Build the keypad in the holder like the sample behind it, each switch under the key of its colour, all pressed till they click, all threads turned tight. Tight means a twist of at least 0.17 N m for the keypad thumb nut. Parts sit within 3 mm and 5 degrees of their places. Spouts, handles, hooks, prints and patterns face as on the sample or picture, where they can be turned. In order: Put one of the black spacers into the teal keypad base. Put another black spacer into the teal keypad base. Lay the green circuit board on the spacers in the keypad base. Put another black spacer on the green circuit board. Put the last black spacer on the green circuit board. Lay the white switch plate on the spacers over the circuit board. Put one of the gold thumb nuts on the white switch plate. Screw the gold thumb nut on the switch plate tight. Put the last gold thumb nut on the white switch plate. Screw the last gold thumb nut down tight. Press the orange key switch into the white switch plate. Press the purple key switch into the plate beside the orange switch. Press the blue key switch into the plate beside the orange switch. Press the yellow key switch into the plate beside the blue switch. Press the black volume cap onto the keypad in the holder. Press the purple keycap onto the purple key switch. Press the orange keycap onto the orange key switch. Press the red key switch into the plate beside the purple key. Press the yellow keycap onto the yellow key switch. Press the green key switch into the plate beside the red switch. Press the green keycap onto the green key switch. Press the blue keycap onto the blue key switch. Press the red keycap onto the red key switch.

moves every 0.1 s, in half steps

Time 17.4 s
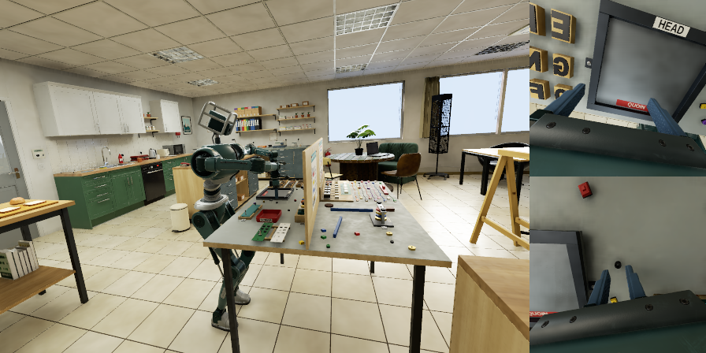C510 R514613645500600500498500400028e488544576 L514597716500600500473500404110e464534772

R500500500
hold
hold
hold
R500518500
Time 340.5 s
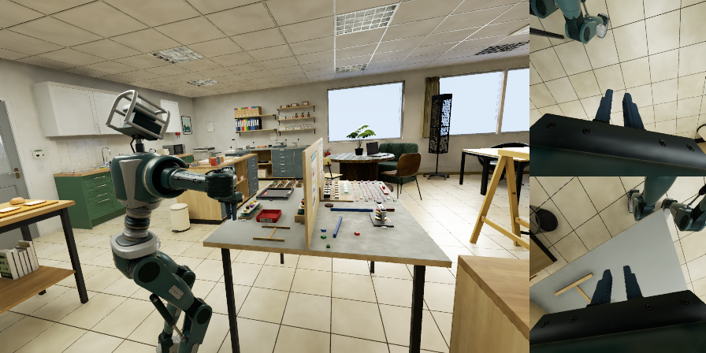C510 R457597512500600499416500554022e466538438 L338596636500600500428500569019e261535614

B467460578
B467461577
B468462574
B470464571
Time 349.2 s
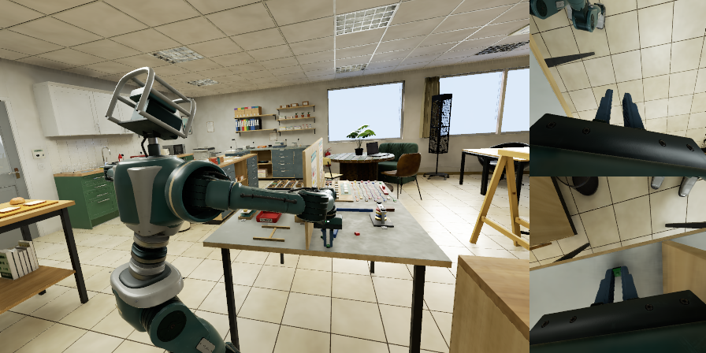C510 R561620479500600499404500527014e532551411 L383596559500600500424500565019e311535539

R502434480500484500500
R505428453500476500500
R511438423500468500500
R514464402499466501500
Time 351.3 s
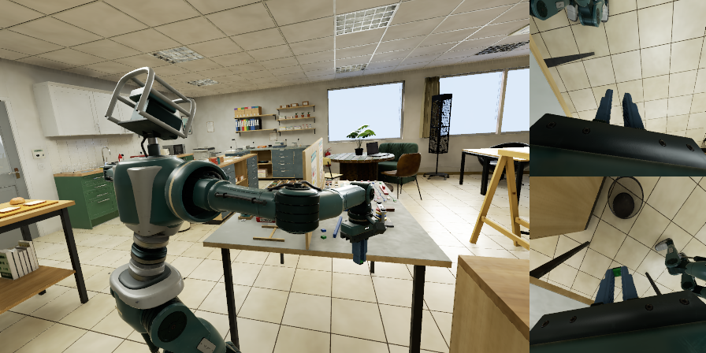C510 R569602417500600499410500456013e516537364 L382596559500600500423500564019e309535538

B472513533
B460518546
B451521555
B444524563
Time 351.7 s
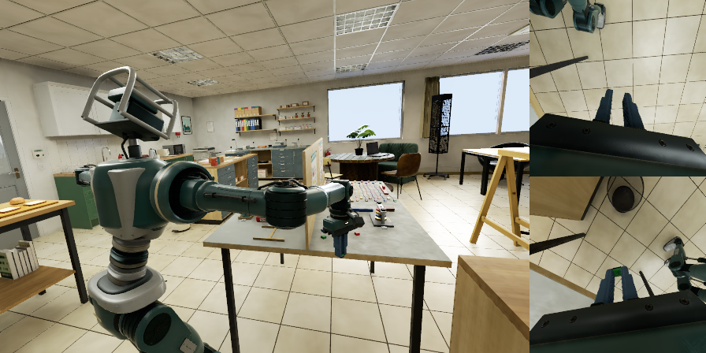C510 R555602430500600499416499445013e510537371 L353596548500600500416500555019e284535518

B440526568
B440526570
B441525568
B445523563
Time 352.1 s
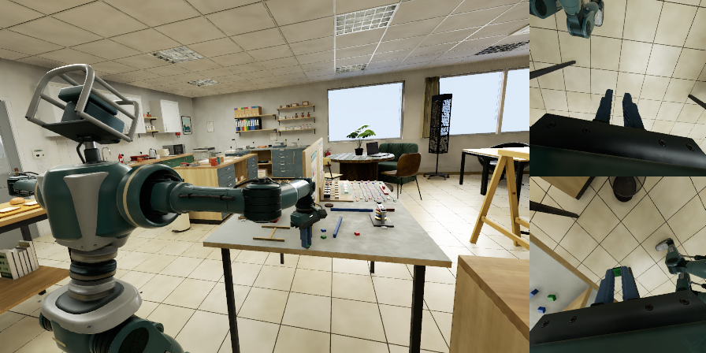C510 R530601447500600499429500430013e497537381 L308596523501600500407501537019e246535480

B451521556
B461517545
B472513533
B484507519
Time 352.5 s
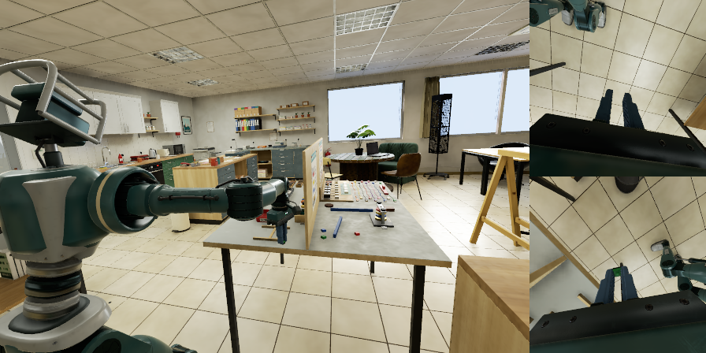C510 R511601456501600499439500421013e488537386 L281596500501600500403501524019e226535449

B496503508
B508500504
B518500507
B527501513
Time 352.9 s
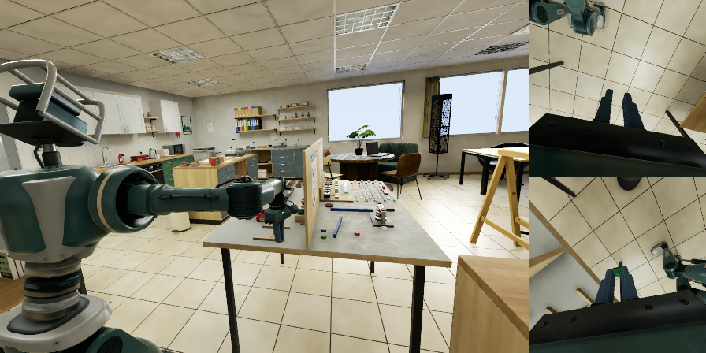C510 R510601461500600500441500419013e488537390 L279596500500600500402500522019e224535448

B536503519
B545504524
B553504527
B559504530
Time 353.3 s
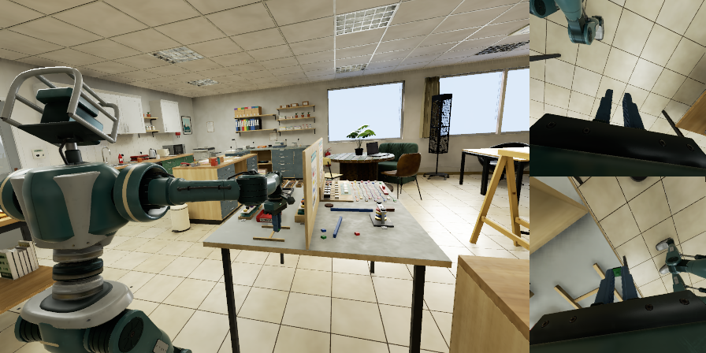C510 R509601484500600500446500416013e491537417 L276596511500600500401500516019e225535458

B564505532
B567506534
B570506536
B572506537
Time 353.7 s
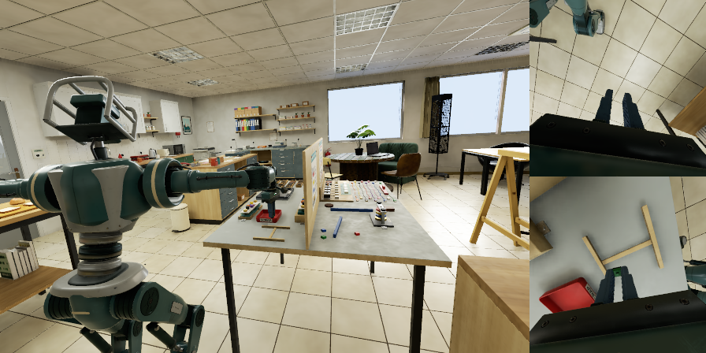C510 R503601531501600499455500411013e493537458 L269596533500600500400500505019e224535472

B572506536
B568505534
B564505533
B559504531
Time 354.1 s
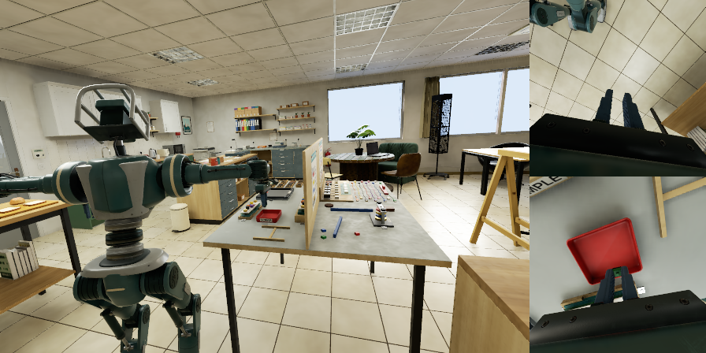C510 R495601571501600499463499407013e491537501 L262596551500600500400500496019e222535488

B554504528
B547503524
B539503520
B529502515
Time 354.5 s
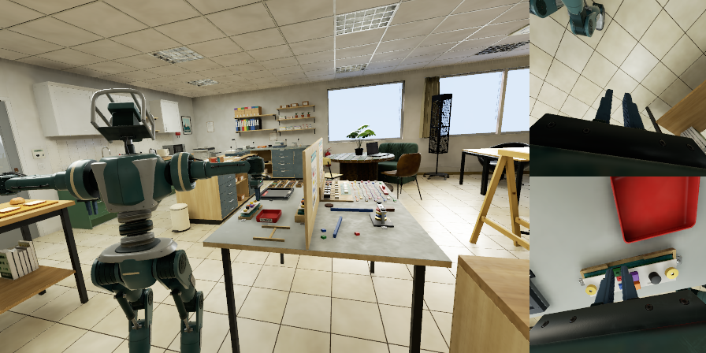C510 R484602605501600499471499404013e487537531 L253596566500600500401500488019e219535498

B520501510
B510500505
hold
hold
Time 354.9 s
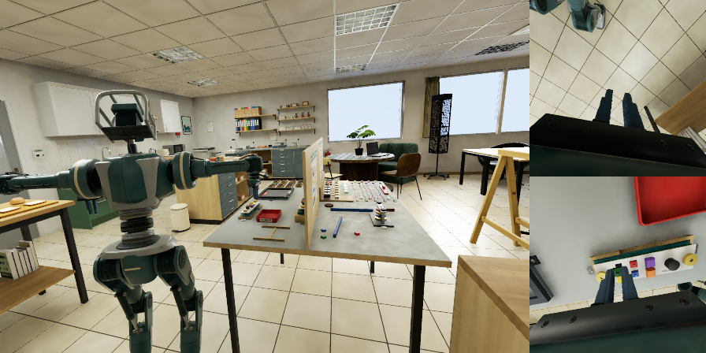C510 R481602613501600499473500404013e485537539 L251596569500600500401500486019e218535501

hold
hold
hold
hold
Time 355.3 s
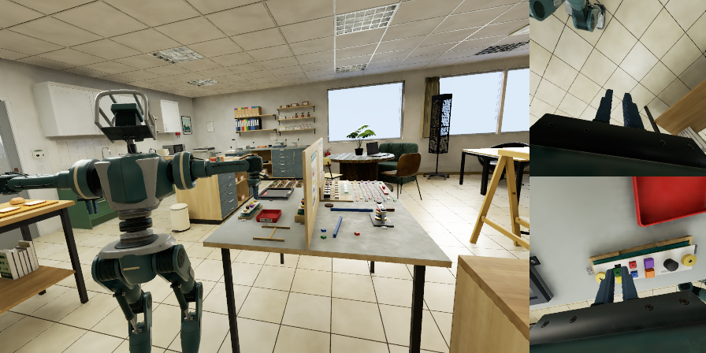C510 R481601613501600500473500404013e485537539 L251596569500600500401500486019e218535501

R492510503500502500500
R483518506
R487516505
R496506502
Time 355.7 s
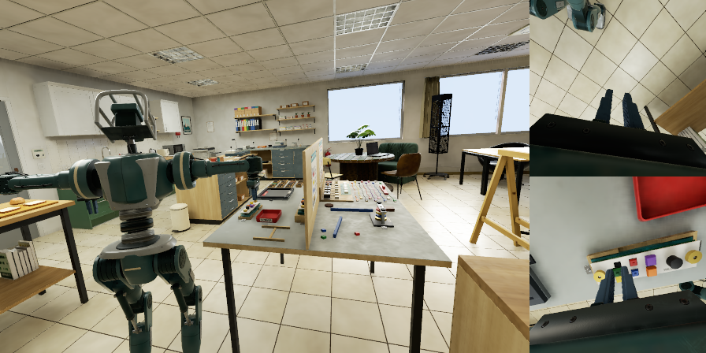C510 R479604614501600499472500404013e485537540 L251596569500600500401500486019e218535501

hold
hold
R499512501
R499524501
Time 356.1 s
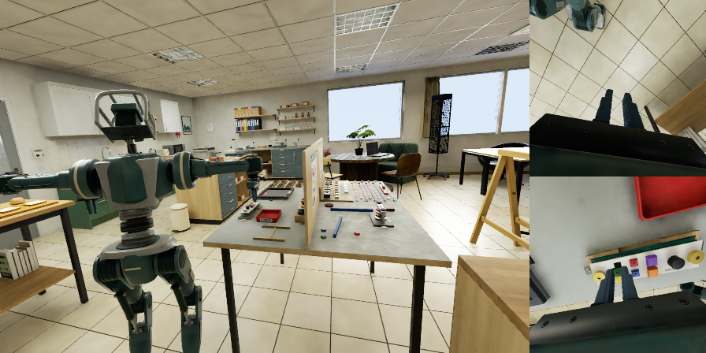C510 R479606614501600500472500404013e485537540 L251596569500600500401500486019e218535501

R500528500500502500500
R500524500
R500520500
R500516500
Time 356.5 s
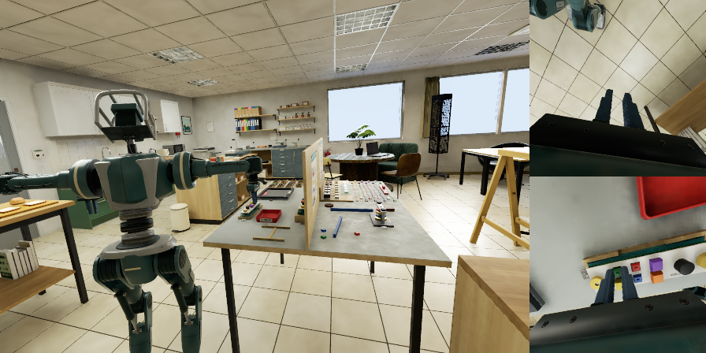C510 R479610614501600499471500404014e485538541 L251596569500600500401500486019e218535501

hold
R500502500
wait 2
R500508500500500500490
R500514500
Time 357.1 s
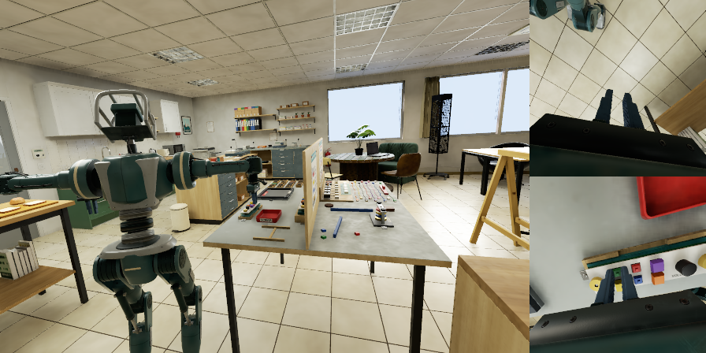C510 R479611614501600500471500404013e485538542 L251596569500600500401500486019e218535501

R500520500
R500526500
R500526500
R500524500
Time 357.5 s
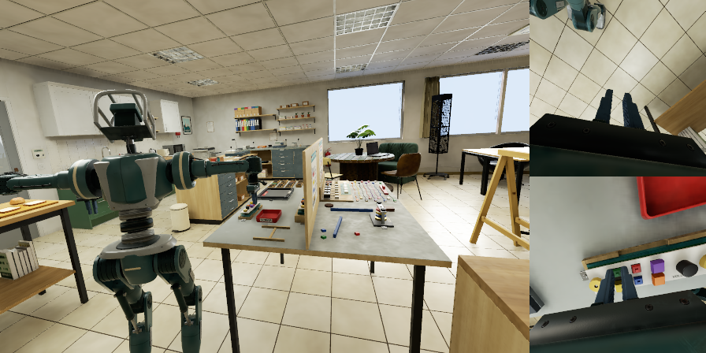C510 R479611614501600500471501404013e485538542 L251596568501600500401501486019e218535501

R500512500
R500502500
R500500500
hold
hold
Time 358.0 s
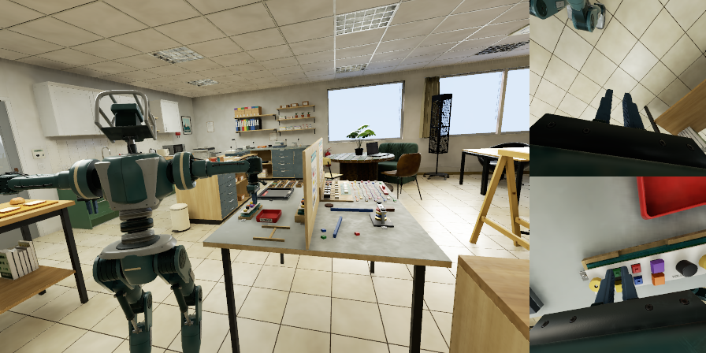C510 R479611614501600500471500404013e485538542 L251596569500600500401500486019e218535501

R500500500500500500510
R500500500500500500507
hold
hold
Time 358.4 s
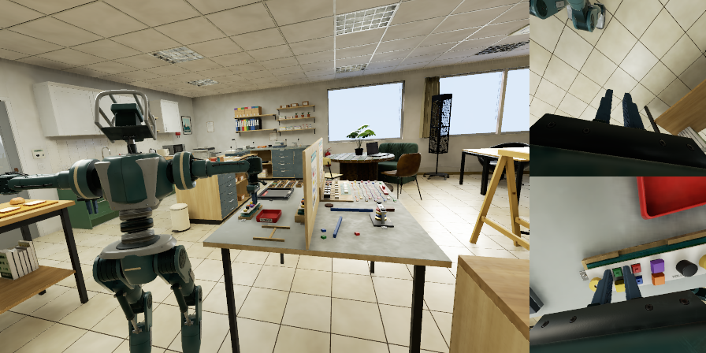C510 R479611614501600500471500404020e485538542 L251596569500600500401500486019e218535501

R500498500
R500484500
R501468501
R510454498
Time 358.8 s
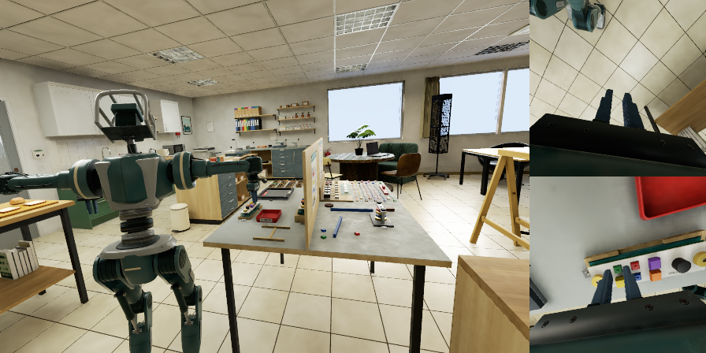C510 R479607614501600500471500404020e485538541 L251596569500600500401500486019e218535501

R514452497
R511468497
R504488498
hold
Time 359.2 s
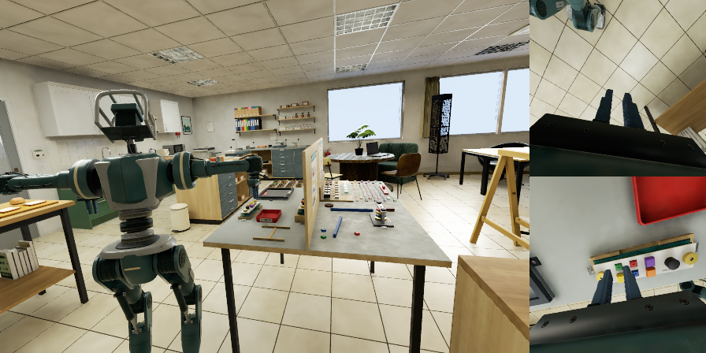C510 R481601613501600500471500404020e485537539 L251596569500600500401500486019e218535501

hold
B499500500
B494500497
B486499491
B475499483
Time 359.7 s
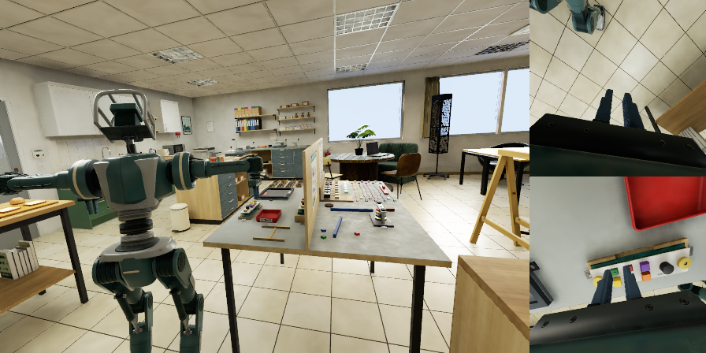C510 R483602608501600499470500405020e486537536 L253596567500600500401500488019e219535500

B464499477
B454499471
B447499467
B440500462
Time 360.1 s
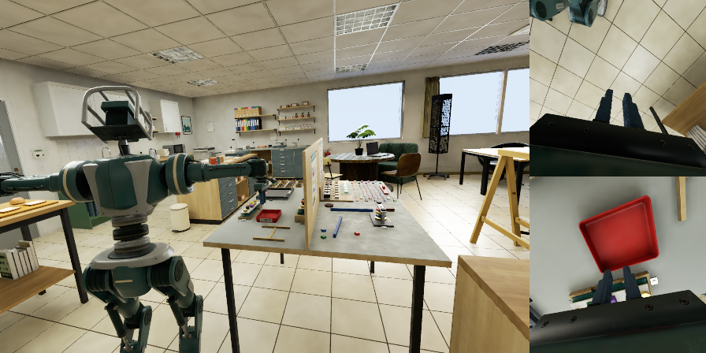C510 R494602577501600499462500408020e490537507 L261596556500600500400500496019e221535493

B434500459
B431500457
B429499455
B430499455
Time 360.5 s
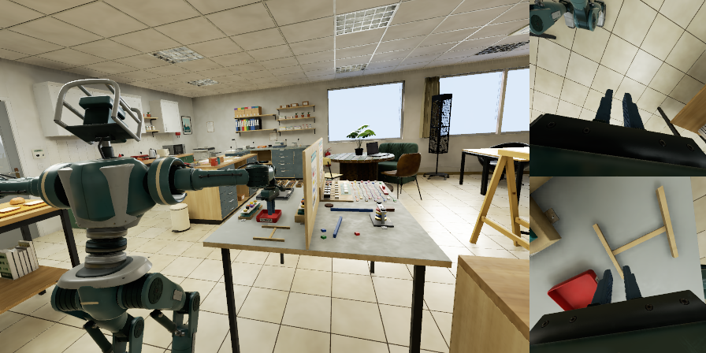C510 R505601529501600500450500413020e492537462 L271596538500600500400500509019e223535481

B432500457
B434500459
B440500462
B447499466
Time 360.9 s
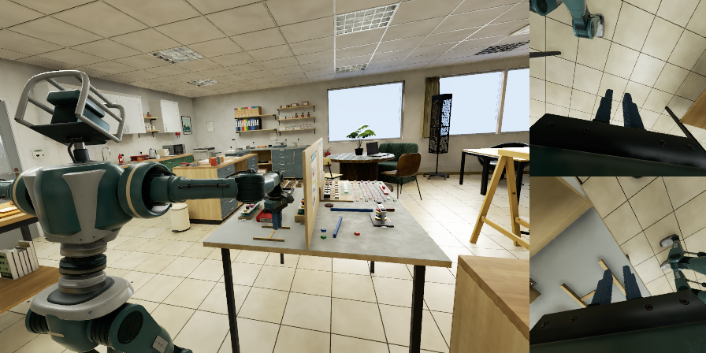C510 R509601489501600500441500419020e489537418 L278596523500600500402500519019e224535470

B455499470
B463499476
B473499483
B483500490
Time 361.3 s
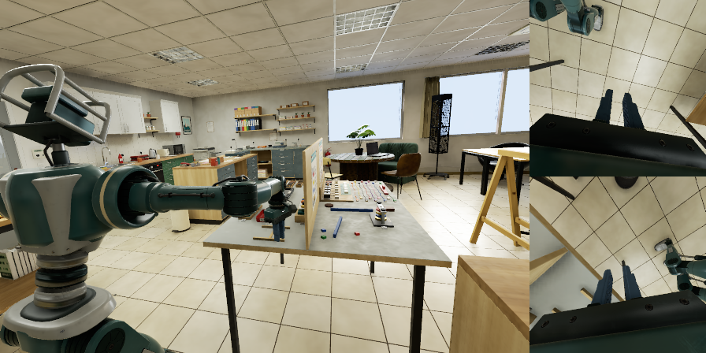C510 R510601460501600500435500424020e485537392 L281596512500600500404500527019e224535463

B494499494
B505495489
B516488475
B526480457
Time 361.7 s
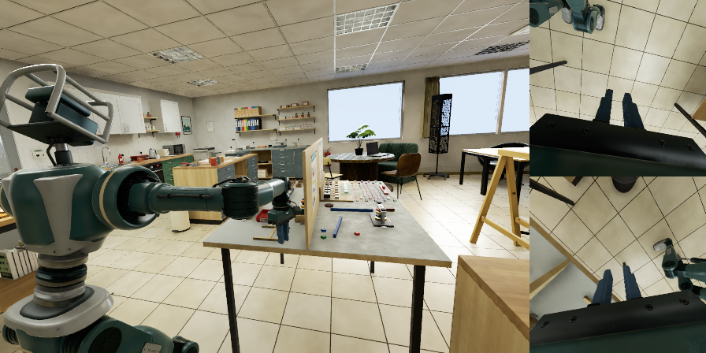C510 R516601454501600499432500427020e486537387 L290596517501600500405501532019e228535468

B534473443
B539468433
B541466430
B541466430
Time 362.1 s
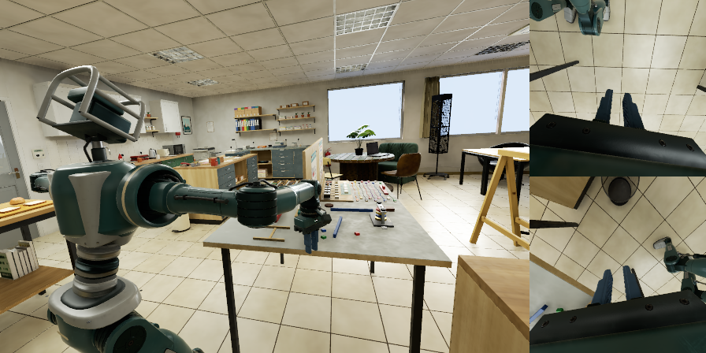C510 R539602433500600499419500442020e496537374 L329596538500600500413500549019e257535500

B538469436
B532474446
B523481460
B513489477
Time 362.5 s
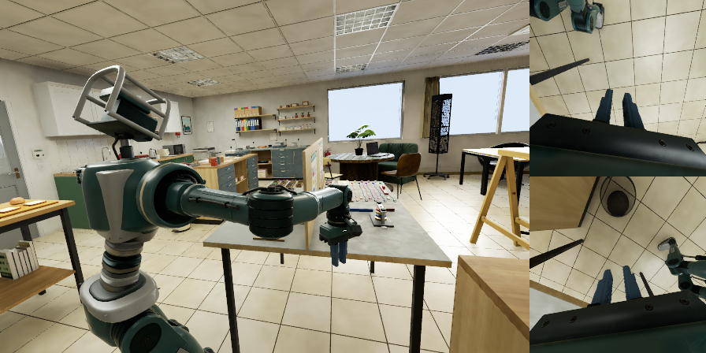C510 R553602414500600499411500454020e503537360 L362596549500600500421500561019e288535524

B504495495
B499494514
B498487531
B500478546
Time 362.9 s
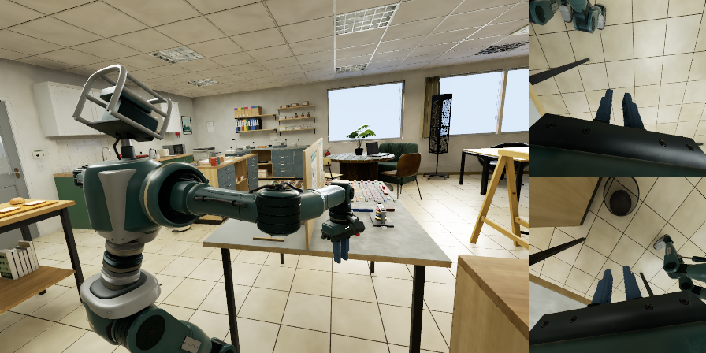C510 R555601418501600499413500451020e508537362 L359596546500600500419500559019e289535520

B501472558
B502468566
B501466570
B501467568
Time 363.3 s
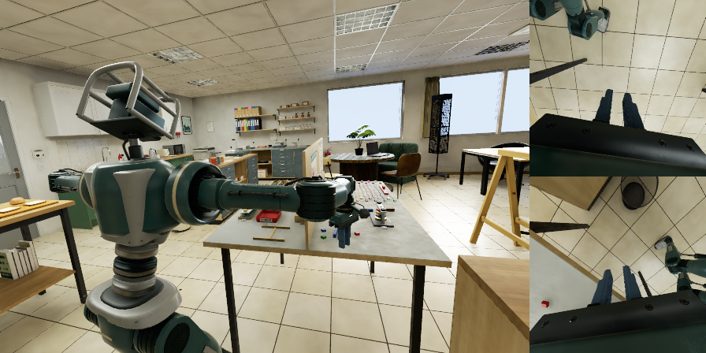C510 R566601442500600499423500436020e528537377 L349596532500600500410500543019e285535493

B501470563
B501475553
B500481539
B500490522
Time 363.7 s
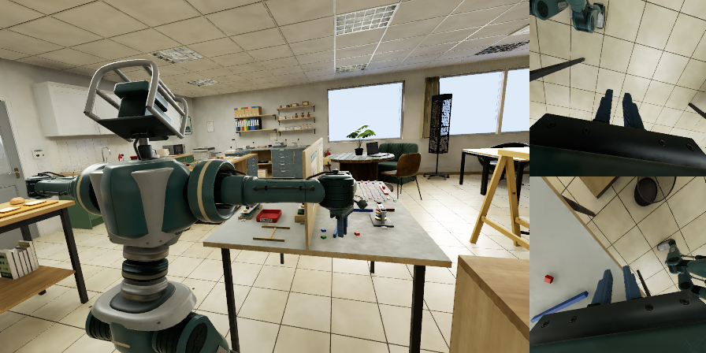C510 R571602464500600499435500424020e544537394 L343596517500600500404500528019e285535469

hold
hold
hold
hold
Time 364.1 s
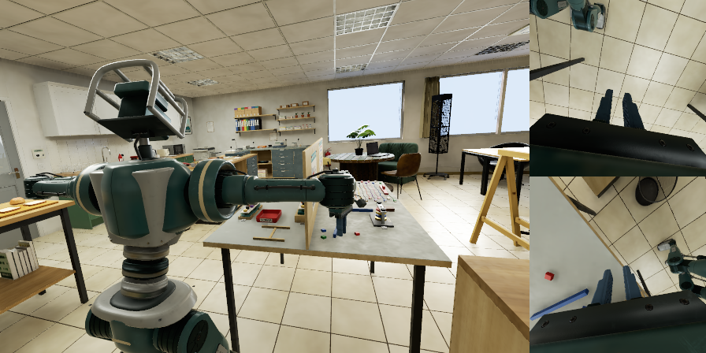C510 R571601465501600499435500424020e545537395 L342596517500600500404500527019e285535468

hold
hold
R495502520501506501512
R489506542504512504500
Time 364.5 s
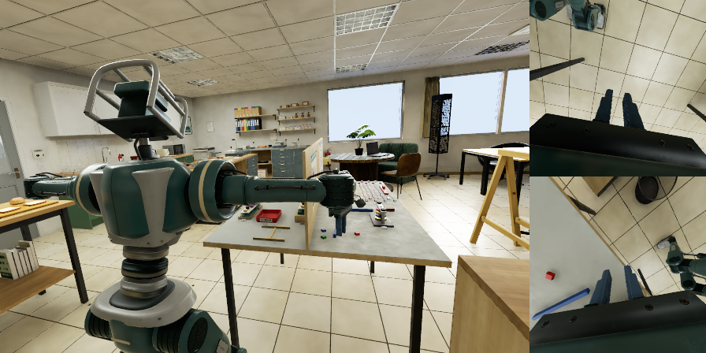C510 R570602467500600500433500426029e545537396 L342596517500600500404500527019e285535468

R483510563506518508500
R481512574507522510500
R479512582509524508500
R480512584512526508500
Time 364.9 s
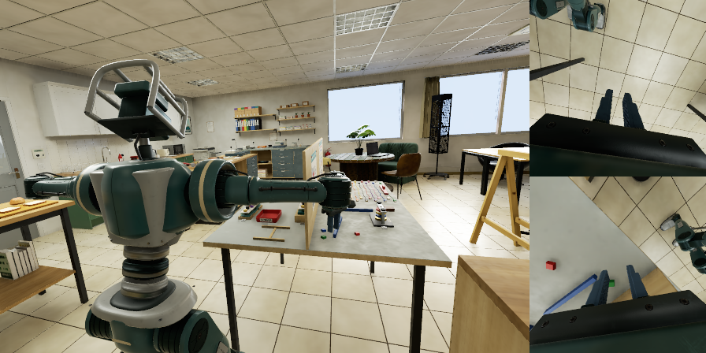C510 R566604483494600506422500437032e547541407 L342596517500600500404500527019e285535468

R478514583512526508500
R481518577510524507500
R486526560509520505500
R490528540507516504500
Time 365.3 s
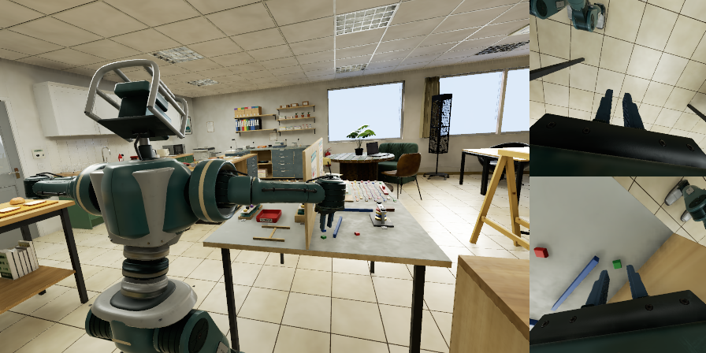C510 R563609497491599514413499451032e547545418 L342596517500600500404500527019e285535468

R495520517
hold
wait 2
R501500501
R501502501
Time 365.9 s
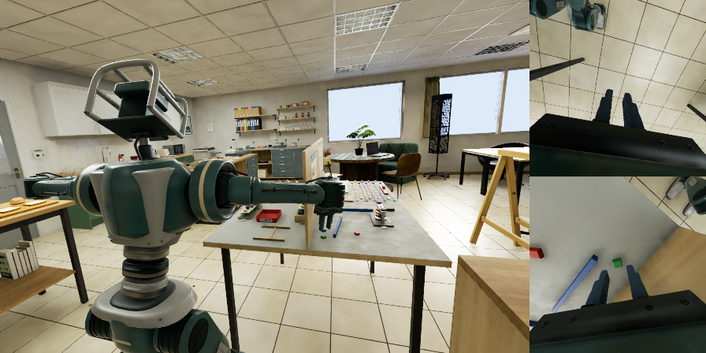C510 R562611499491598516412500453032e547546419 L342596517500600500404500527019e285535468

R499514504
R496528504
R497538506500498500500
R497538506
